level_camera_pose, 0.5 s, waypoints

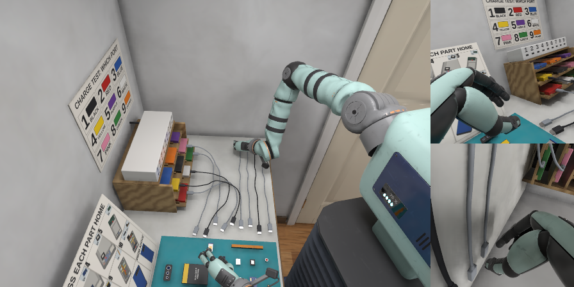R 117 851 842, 5 57 82, -100 0 6, 11, tips 12 22 105, 13 56 106, 5 36 62. L 2 733 297, -16 69 70, 84 47 -26, 26, tips 13 -20 104, 18 -58 105, 4 -58 105. Base. Camera 875, 0 71 70, 100 0 0
R529713460505557582400500506011t500500500i500500500m500500500 L500683324484569570584547474026t500500500i500500500m500500500 B500500500

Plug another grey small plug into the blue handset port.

R529717460502559581400497505011t500499500
